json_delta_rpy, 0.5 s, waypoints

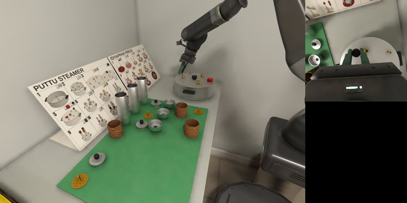R 662 -226 149, 38 2 -93, 6 -100 0, 24. Base. Camera 254 604 468, 53 -68 -50, -80 -59 -4

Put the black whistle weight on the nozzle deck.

{"arm": {"position": {"x": -5.7, "y": -108.8, "z": 11.3}, "rotation": {"roll": 0.0, "pitch": 0.1, "yaw": 7.6}, "grip": 0.00}, "base": {"forward": 0.0, "left": -0.2, "turn_left": 0.0}}
